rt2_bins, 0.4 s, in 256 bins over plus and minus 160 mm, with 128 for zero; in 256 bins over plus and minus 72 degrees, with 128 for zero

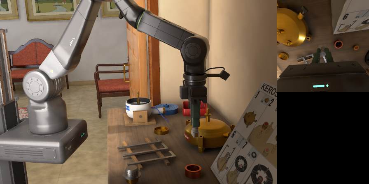R 627 -139 982, 0 0 -100, 24 -97 0, 17. Base. Camera 665 -1117 1325, -21 95 -24, 98 20 -4

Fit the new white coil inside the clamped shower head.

0 97 171 175 128 128 158 255 128 128 128
